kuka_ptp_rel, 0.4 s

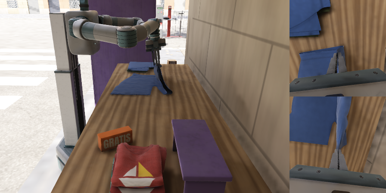R joints 87 41 -81 114 -98 94 -20, 588 -187 221, 15 1 -99, 99 3 15, 2. L joints 86 49 -99 116 75 -77 -19, 570 244 111, 14 0 -99, 99 2 14, 6. Torso joints 740. Base. Camera 563 -1667 593, -4 92 -38, 100 5 1

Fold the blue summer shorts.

R: PTP_REL {A1 -0.18, A2 -0.27, A3 -0.13, A4 -1.01, A5 -0.07, A6 -0.18, A7 -0.71}
R: GRIP(0.0)
L: PTP_REL {A1 -0.17, A2 -0.36, A3 -0.04, A4 -0.99, A5 0.24, A6 0.19, A7 -0.63}
L: GRIP(7.2)
SET_base({forward -96.1, left 0.7, turn_left -0.06})
